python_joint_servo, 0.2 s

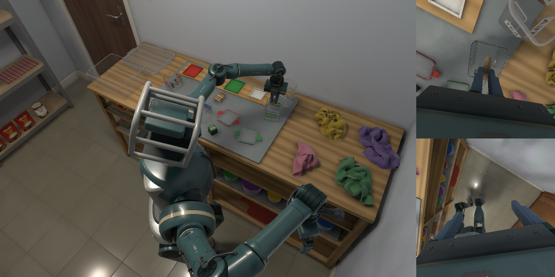R joints -16 134 35 105 -47 90 -146, 384 -289 368, 0 0 -100, 0 -100 0, 110. L joints 100 56 -112 57 -77 81 -118, 535 498 132, 0 0 -100, 89 -46 0, 12. Torso joints 421. Base. Camera 151 -598 1254, 0 63 -78, 99 -11 -9
right.servo_j([-0.282, 2.333, 0.605, 1.826, -0.818, 1.564, -2.544])
right.gripper.move(0.110)
left.servo_j([1.745, 0.970, -1.963, 0.990, -1.348, 1.421, -2.067])
left.gripper.move(0.012)
torso.move(0.421)
base.move(0.000, 0.000, 0.000)

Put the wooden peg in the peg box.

right.servo_j([-0.283, 2.333, 0.606, 1.825, -0.818, 1.564, -2.544])
left.servo_j([1.688, 0.955, -1.960, 0.955, -1.345, 1.367, -2.077])
left.gripper.move(0.010)
